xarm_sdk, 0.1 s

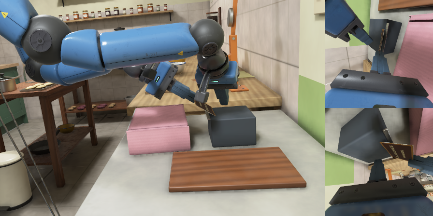R 720 -70 111, 30 60 -74, -89 45 0, 0. L 641 -37 117, 81 -10 -57, -56 13 -82, 0. Base. Camera 527 -826 293, 4 97 -25, 99 -6 -9
right.set_servo_cartesian([719.9, -69.7, 110.6, 179.9, 42.0, -116.8])
right.set_gripper_position(0)
left.set_servo_cartesian([640.6, -36.6, 116.6, -125.0, 2.7, -98.9])
left.set_gripper_position(1)
base.move(0.0, 0.0, 0.0)

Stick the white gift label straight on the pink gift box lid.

right.set_servo_cartesian([687.4, -73.3, 122.1, 180.1, 42.5, -114.2])
left.set_servo_cartesian([616.6, -26.6, 131.2, -125.0, 0.9, -96.9])
left.set_gripper_position(3)
base.move(-0.1, 0.1, 0.0)
